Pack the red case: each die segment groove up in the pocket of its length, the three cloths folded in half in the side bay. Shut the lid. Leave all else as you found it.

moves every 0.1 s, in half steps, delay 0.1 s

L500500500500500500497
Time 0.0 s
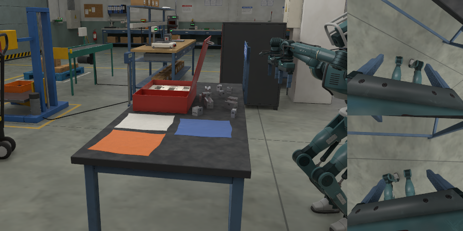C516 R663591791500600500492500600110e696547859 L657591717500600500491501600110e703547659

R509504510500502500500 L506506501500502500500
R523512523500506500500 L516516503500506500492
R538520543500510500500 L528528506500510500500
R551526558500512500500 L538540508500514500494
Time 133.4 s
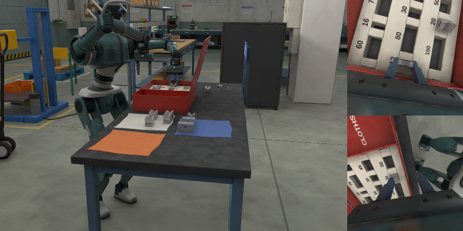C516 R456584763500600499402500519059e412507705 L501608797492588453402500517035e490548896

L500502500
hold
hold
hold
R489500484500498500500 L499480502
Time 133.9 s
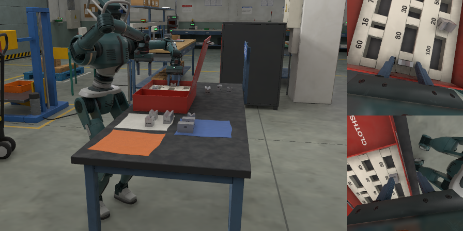C516 R456584763500600499402500519059e412507705 L501608797492588453402500517055e490548896

R479502464500496500500 L498460499
R467504441500494500500 L493438490
R460504427500492500500 L487428481503500499500
R456506421500490500500 L473450457
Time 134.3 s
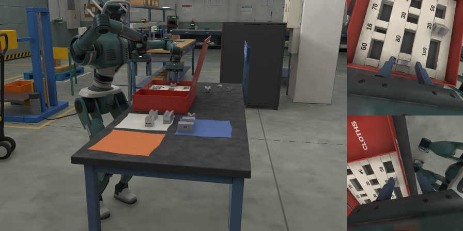C516 R452584756500600499401500516059e406508699 L500600797492588453401500517055e490547896

R456506421500490500500e425512447 L459482436504502500500e556478438
R456506421502490501500e422512454 L450502425
R456504421499492502500e420516458 L447506428503502499500
R455504423499492502500e419522462 L435512438
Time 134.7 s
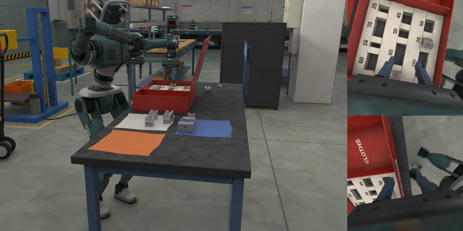C516 R443585739500600500400500509059e390511687 L493594785492589456402500518055e500543884

R459504425500492500500e418524468 L429514449502500501500
R463504435500492500500 L435514464
R470502449499494502500 L444512477
R479502464499496502500 L460508487
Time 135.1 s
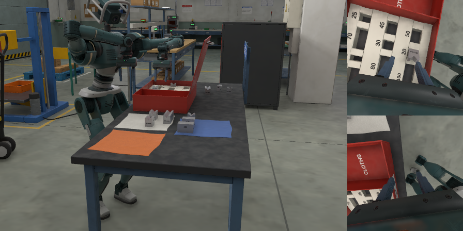C516 R434586723501600500400501503059e373516680 L479597774492590458402500518055e509540867

R487502475500496500500 L472506490
R493500486 L485504493
R498500495
hold
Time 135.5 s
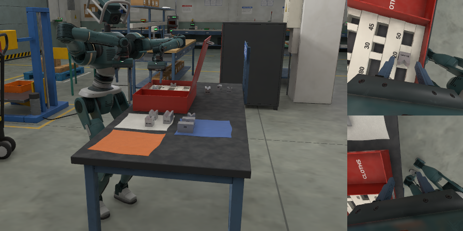C516 R431586717500600500400500500059e367518679 L472598772492590457402500518055e512540861

hold
L500506500
L500516500
L502524501
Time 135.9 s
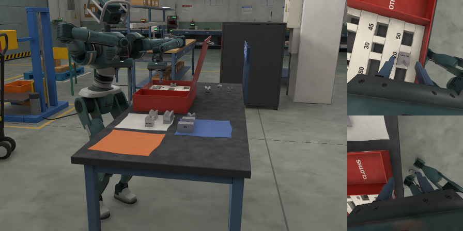C516 R431586717500600500400500500059e367518679 L472599772492590457402500518055e512540861

L502530501
L502528501
L502522501
L502516501
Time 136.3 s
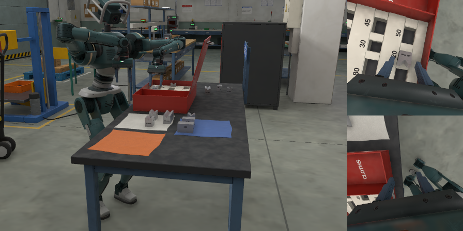C516 R431586717500600500400500500059e367518679 L472604772492590457402500518055e512543861

L500512500
hold
hold
hold
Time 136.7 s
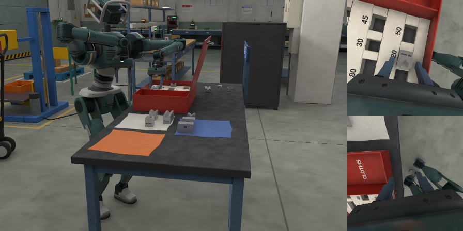C516 R431586717500600500400500500059e367518679 L472607772492590457402500518055e512544860

L502500501498500499460
L500500500498500499460
L500500500500500500460
L500500500500500500460
L500500500500500500464
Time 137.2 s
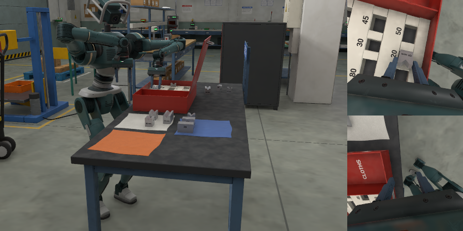C516 R431586717500600500400500500059e367518679 L473607772492590457402500518036e512544861

hold
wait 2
L501482503
L500466504504500500500e498474499
L501468503517500497500
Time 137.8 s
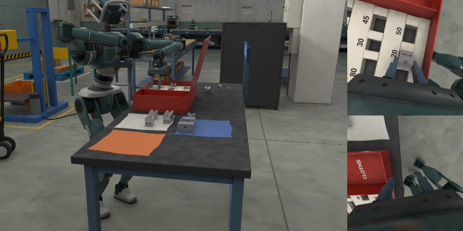C516 R431586717500600500400500500059e367518679 L473606772492590457402500518035e512544861

L500480500529498493500
L500488496534498493500
L500492496536500494500
L499492497536500494500
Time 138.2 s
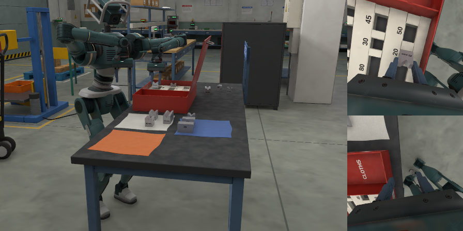C516 R431586717500600500400500500059e367519679 L473601772495596471402501517035e514536850

L499490497536498492500
L497494497536498492500
L498496495536500494500
L499500493536500494500
